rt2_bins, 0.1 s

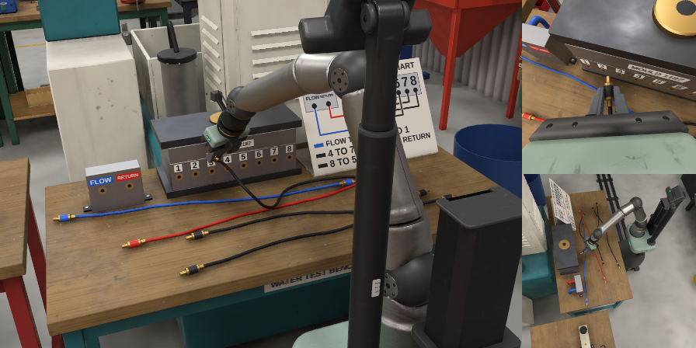R 624 219 138, 55 22 -81, 36 -93 -1, 17. Camera -699 524 774, 85 -28 -46, -32 -95 -3

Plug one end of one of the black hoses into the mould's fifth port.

0 129 115 117 127 126 114 255
